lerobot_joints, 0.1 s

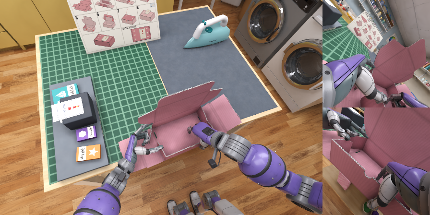R joints 12 13 -41 119 -6 -77 28, 347 -6 16, 2 1 -100, 96 27 2, 44, tips 15 4 124, 15 84 125, 6 44 73, -10 41 65. L joints 34 59 -72 86 34 41 104, 394 160 72, 7 -100 -5, -100 -7 0, 59, tips 17 0 124, 17 -105 123, 6 -44 74, -10 -40 66. Torso joints 524. Base. Camera 222 236 719, 40 -19 -90, -32 -95 6
{"right_j1.pos": 12.5, "right_j2.pos": 13.2, "right_j3.pos": -40.5, "right_j4.pos": 119.3, "right_j5.pos": -6.2, "right_j6.pos": -77.3, "right_j7.pos": 28.3, "right_grip.pos": 46, "right_thumb_x.pos": 14.7, "right_thumb_y.pos": 4.3, "right_thumb_z.pos": 123.9, "right_index_x.pos": 15.1, "right_index_y.pos": 83.6, "right_index_z.pos": 125.0, "right_middle_x.pos": 6.2, "right_middle_y.pos": 43.6, "right_middle_z.pos": 72.7, "right_ring_x.pos": -10.1, "right_ring_y.pos": 40.7, "right_ring_z.pos": 65.0, "left_j1.pos": 33.9, "left_j2.pos": 59.2, "left_j3.pos": -72.4, "left_j4.pos": 86.4, "left_j5.pos": 33.8, "left_j6.pos": 41.1, "left_j7.pos": 104.0, "left_grip.pos": 62, "left_thumb_x.pos": 17.0, "left_thumb_y.pos": -0.2, "left_thumb_z.pos": 124.1, "left_index_x.pos": 16.6, "left_index_y.pos": -105.1, "left_index_z.pos": 122.9, "left_middle_x.pos": 6.4, "left_middle_y.pos": -43.7, "left_middle_z.pos": 74.1, "left_ring_x.pos": -10.0, "left_ring_y.pos": -40.3, "left_ring_z.pos": 66.3, "t1.pos": 524.2, "forward.pos": 0.0, "left.pos": 0.0, "turn_left.pos": 0.0}

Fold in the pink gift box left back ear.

{"right_j1.pos": 13.1, "right_j2.pos": 12.7, "right_j3.pos": -40.6, "right_j4.pos": 118.0, "right_j5.pos": -5.8, "right_j6.pos": -78.3, "right_j7.pos": 28.0, "right_grip.pos": 45, "right_thumb_x.pos": 15.5, "right_thumb_y.pos": 6.3, "right_thumb_z.pos": 124.3, "right_index_x.pos": 15.4, "right_index_y.pos": 86.1, "right_index_z.pos": 125.3, "right_middle_x.pos": 6.2, "right_middle_y.pos": 43.7, "right_middle_z.pos": 72.2, "right_ring_x.pos": -10.1, "right_ring_y.pos": 40.7, "right_ring_z.pos": 64.6, "left_j1.pos": 34.6, "left_j2.pos": 58.2, "left_j3.pos": -73.5, "left_j4.pos": 85.2, "left_j5.pos": 32.0, "left_j6.pos": 42.0, "left_j7.pos": 104.6, "left_grip.pos": 46, "left_thumb_x.pos": 14.9, "left_thumb_y.pos": -0.2, "left_thumb_z.pos": 124.0, "left_index_x.pos": 14.2, "left_index_y.pos": -74.3, "left_index_z.pos": 125.9, "left_middle_x.pos": 6.3, "left_middle_y.pos": -43.6, "left_middle_z.pos": 74.7, "left_ring_x.pos": -10.0, "left_ring_y.pos": -40.5, "left_ring_z.pos": 65.6, "t1.pos": 523.5, "forward.pos": 0.0, "left.pos": 0.0, "turn_left.pos": 0.0}
